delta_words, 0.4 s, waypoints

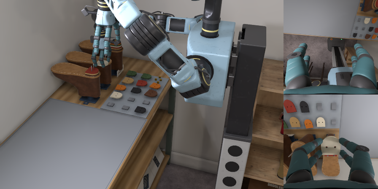R -172 862 1644, 0 100 0, -34 0 -94, 38, tips 19 -27 131, 19 28 131, -19 31 131, -19 -31 131. L -113 604 1292, 0 100 0, 26 0 97, 112, tips 19 66 131, 19 -66 131, -19 -66 131, -19 66 131. Base. Camera 1088, 1 54 84, 100 -2 0

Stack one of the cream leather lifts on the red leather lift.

R left 29 away 11 tipaway 0 close 15t500507499i500487497m500486497r500514497 L right 0 B500500500
